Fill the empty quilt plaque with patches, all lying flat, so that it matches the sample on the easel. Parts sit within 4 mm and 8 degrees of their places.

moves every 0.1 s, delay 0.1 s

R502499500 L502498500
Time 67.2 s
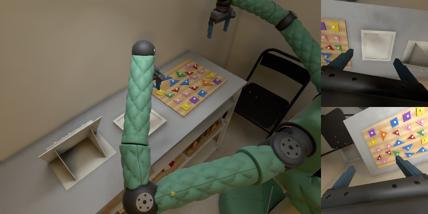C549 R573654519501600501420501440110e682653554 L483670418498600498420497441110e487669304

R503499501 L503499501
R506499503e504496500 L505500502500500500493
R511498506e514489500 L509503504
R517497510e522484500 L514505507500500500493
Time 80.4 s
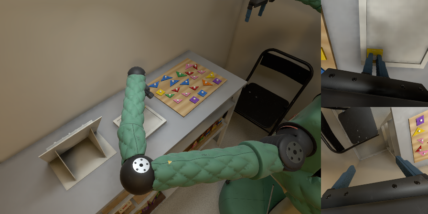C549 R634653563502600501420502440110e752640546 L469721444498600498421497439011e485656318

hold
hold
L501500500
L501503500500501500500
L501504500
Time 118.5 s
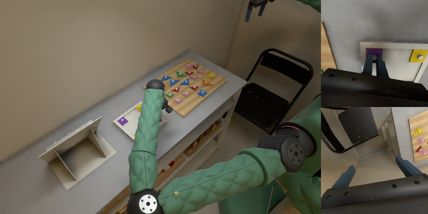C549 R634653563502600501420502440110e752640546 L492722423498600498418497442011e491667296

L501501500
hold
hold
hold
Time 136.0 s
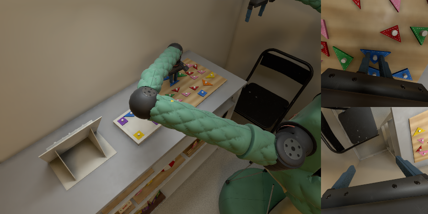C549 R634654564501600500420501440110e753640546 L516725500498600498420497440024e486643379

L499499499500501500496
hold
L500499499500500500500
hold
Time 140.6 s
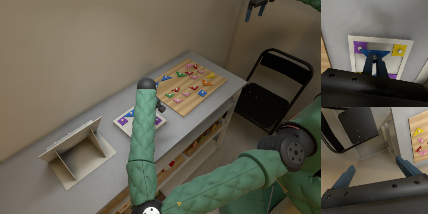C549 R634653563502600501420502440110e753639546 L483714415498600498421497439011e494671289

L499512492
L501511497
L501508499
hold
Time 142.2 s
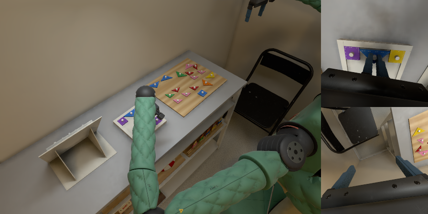C549 R634653563502600501420502440110e753639546 L482720411498600498422497438011e495675286

L502502500
L501503500
L501503500
hold
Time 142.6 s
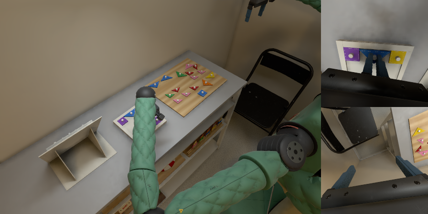C549 R634653563502600501420502440110e753639546 L482722411498600498421497439011e495675286

hold
L501499500
hold
hold
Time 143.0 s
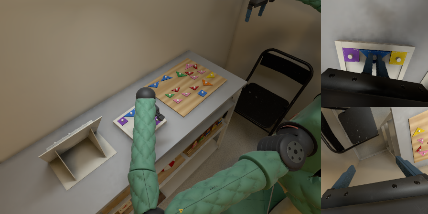C549 R634653563502600501420502440110e753639546 L482723411498600497421497439011e495675286

L501498499
L502498498
hold
L502499498
hold
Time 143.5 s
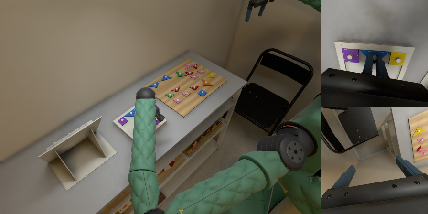C549 R634653563502600501420502440110e753639546 L482723411498600498421497439011e496676285

hold
hold
L502498499500500500508
hold
hold
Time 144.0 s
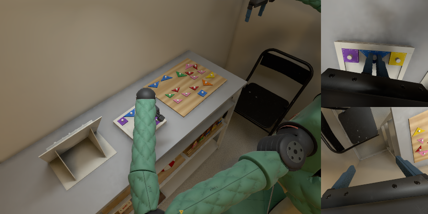C549 R634653563502600501420502440110e753639546 L482723411498600498421497439016e496676285

L501498500
hold
hold
hold
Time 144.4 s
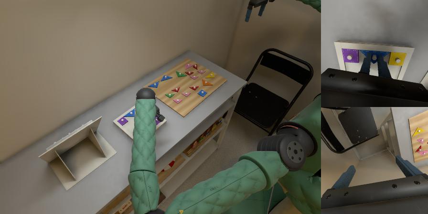C549 R634653563502600501420502440110e753639546 L482723411498600498421497439019e496676285

L501493500
L501488500
L502481502500499501500
L502478505500498501500
L502480512500496500500
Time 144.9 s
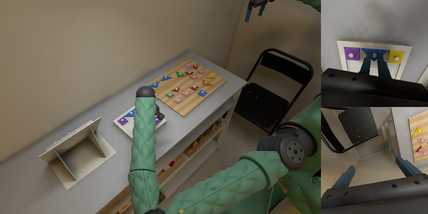C549 R634653563502600501420502440110e753639546 L482719411498600498421497438019e495675286

L502484520500495500504
L503491529499492500500e486475532
L504496537500490500500e485470540
L504497546500488500500
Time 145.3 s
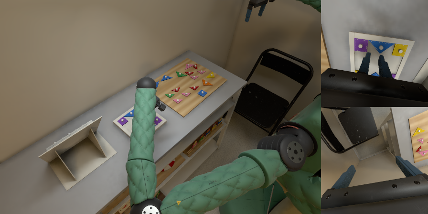C549 R634653563502600501420502440110e753639546 L483713421498600497428496431023e490666297

L505498550500487500500
L505498553500486500500
L505498552501486501500e489473557
L505498552501486501500e491474558
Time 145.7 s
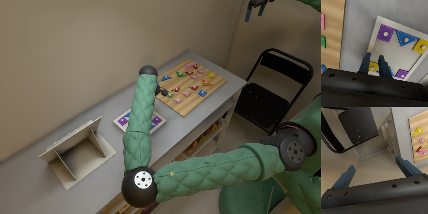C549 R634653563502600500420502440110e752639546 L484713438499600496440496420023e486657312

L505498551501486500500e493478557
L505498551501486500500
L505499551501487500500
L505499552500486501500
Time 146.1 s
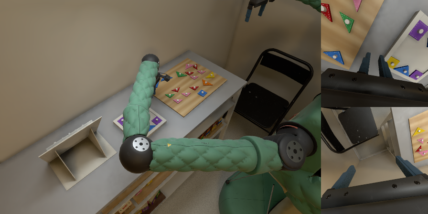C549 R634653563502600501420502440110e753639546 L486713460499600496457496410023e483648334

L505500550500486501500e501488558
L505499546501488500500e503489554
L504499539501489500504e504493546
L503503530501491500500e503498538
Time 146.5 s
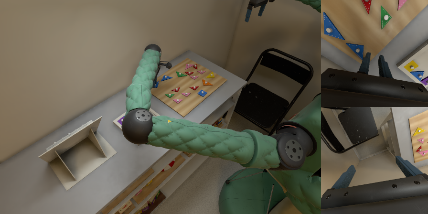C549 R634654564502600500420502440110e753639546 L487713481500600496475496403023e483642355

L503508523501494500500
L502512514501496500497
L501515506
L500513502
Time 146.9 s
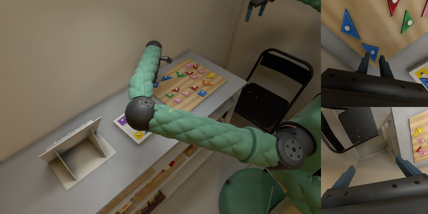C549 R634653564501600500420501440110e753639546 L488717492501600496485496401024e484642366

L500510500500500501500
L500509499
L501510499
L501508499
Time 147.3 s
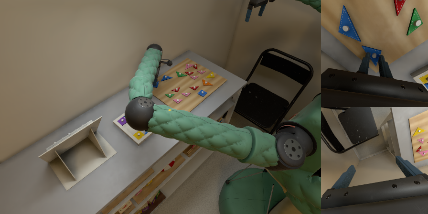C549 R634653563501600500420501440110e753639546 L488722492500600496486496401024e484644367

L501505499
hold
hold
L500498499500500500496
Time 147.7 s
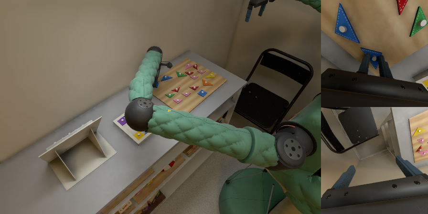C549 R634653564501600500420501440110e753639546 L488725492500600496486496401024e483645368

hold
L501499499500500500496
L501499499
L500498499500500500496
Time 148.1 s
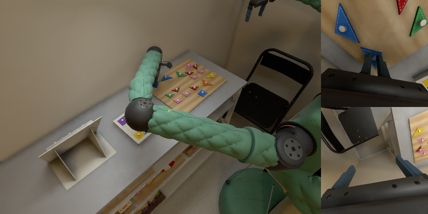C549 R634653563501600500420501440110e753639546 L488725492500600496486496401016e483645368

L500498499
L500498499500500500497
L501499499
hold
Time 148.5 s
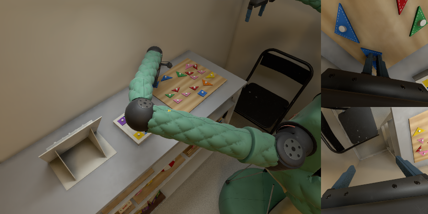C549 R634653563501600500420501440110e753639546 L488725492500600496486496401011e483645368

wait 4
L499499498
hold
hold
hold
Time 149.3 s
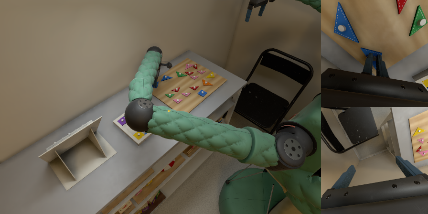C549 R634653563501600500420501440110e753639546 L488725492500600496486496401011e483645367

L501493499e502498507
L500486499e502495505
L500477499501501500500e502494503
L500474497e502494501
L500477493500503499500e501496499
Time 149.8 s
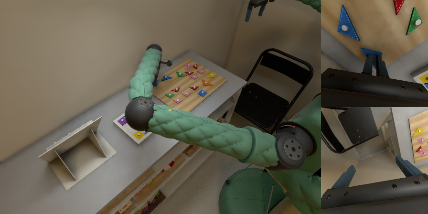C549 R634653564501600500420501440110e753639546 L488720492500600497485497401011e484643367

L499481490500506499500
L498489486500509500500
L498496482500511500500
L498499478500514500500
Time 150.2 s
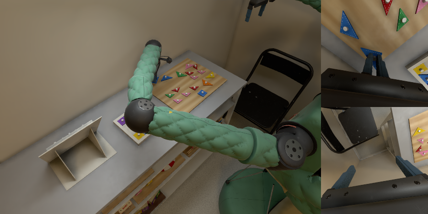C549 R634653563501600500420501440110e753639546 L488713489500600497478497403011e484641362

L498499476500516500500
L497498472500518500500
L497498471500518500500e498507479
L497498470500519500500e499506479
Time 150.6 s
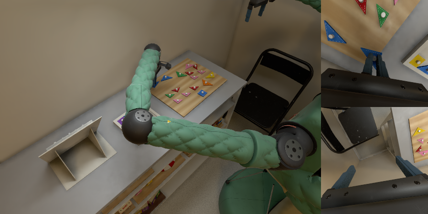C549 R634653563501600500420501440110e753639546 L487713479499600497456497410011e483645352

L497498470500520500500
L497499470499519500500
L497499471499519500500
L497499470500519500500
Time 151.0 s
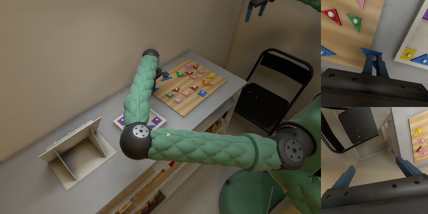C549 R634653563501600500420501440110e753639546 L485713467499600497434497425011e482648340

L498499469500520500500
L498498470500519500500e502508477
L497498471500519500500
L497498471500519500500
